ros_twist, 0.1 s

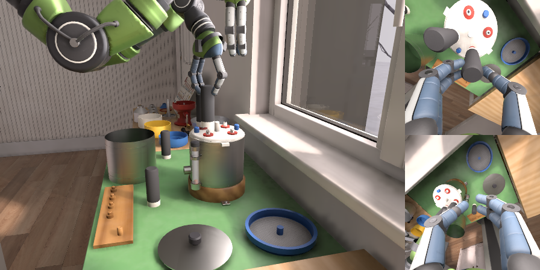R 664 -189 441, 5 3 -100, -44 -90 -5, 13, tips 0 -16 145, 12 14 146, -12 15 146. L 624 -42 330, 0 0 -100, 59 -81 0, 29, tips 0 24 145, 12 -22 146, -12 -23 146. Base. Camera 450 -850 452, 18 94 -29, 98 -19 -1

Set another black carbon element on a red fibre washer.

right_twist: {linear: {x: 0.000, y: 0.000, z: 0.000}, angular: {x: 0.00, y: 0.00, z: 0.00}}
right_gripper: {position: 0.013}
right_thumb: {thumb_x: 0.000, thumb_y: 0.000, thumb_z: 0.000}
right_index: {index_x: 0.000, index_y: 0.000, index_z: 0.000}
right_middle: {middle_x: 0.000, middle_y: 0.000, middle_z: 0.000}
left_twist: {linear: {x: 0.004, y: 0.000, z: -0.052}, angular: {x: 0.00, y: 0.00, z: 0.00}}
left_gripper: {position: 0.015}
left_thumb: {thumb_x: 0.000, thumb_y: 0.000, thumb_z: 0.000}
left_index: {index_x: 0.000, index_y: 0.000, index_z: 0.000}
left_middle: {middle_x: 0.000, middle_y: 0.000, middle_z: 0.000}
cmd_vel: {linear: {x: 0.000, y: 0.000}, angular: {z: 0.00}}
